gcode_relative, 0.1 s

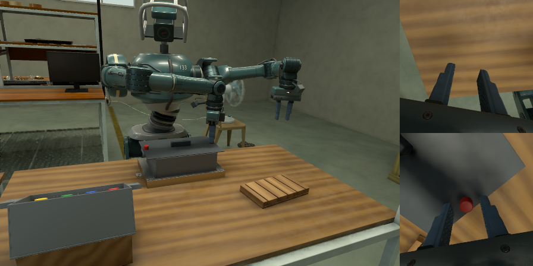R 320 130 130, 1 0 -100, -86 51 -1, 38. L 388 413 225, -1 0 -100, -35 -94 0, 33. Base. Camera 1243 -318 492, -87 37 -32, 37 93 6

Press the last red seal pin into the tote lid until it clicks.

T1 G91 G1 X0.6 Y0.6 Z16.8 A0.0 B0.0 C0.0 S55.1
